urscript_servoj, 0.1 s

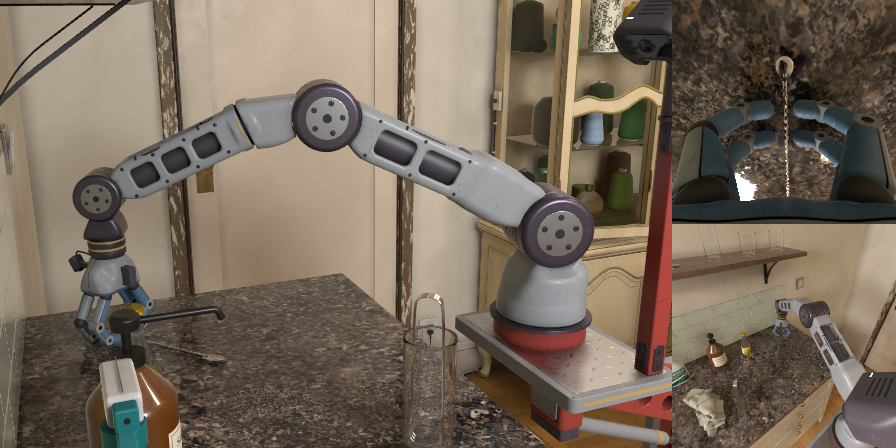R joints 16 57 57 0 66 125, 996 -197 -4, 0 0 -100, -77 -64 0, 19, tips 18 -17 130, 18 17 130, -18 18 130, -18 -18 130. Torso joints 398. Base. Camera 1049 993 508, -34 -90 -27, -93 36 -1
servoj([0.2711, 0.9972, 0.9933, 0.0029, 1.1555, 2.1768])
rq_move(217)
set_thumb([0.018, -0.017, 0.130])
set_index([0.018, 0.017, 0.130])
set_middle([-0.018, 0.018, 0.130])
set_ring([-0.018, -0.018, 0.130])
set_torso([0.398])
set_base([0.000, 0.000, 0.0000])

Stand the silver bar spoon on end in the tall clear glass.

servoj([0.2717, 0.9994, 0.9940, 0.0031, 1.1572, 2.1767])
rq_move(233)
set_thumb([0.018, -0.014, 0.131])
set_index([0.018, 0.013, 0.131])
set_middle([-0.018, 0.014, 0.131])
set_ring([-0.018, -0.014, 0.131])
set_base([0.000, 0.000, -0.0001])
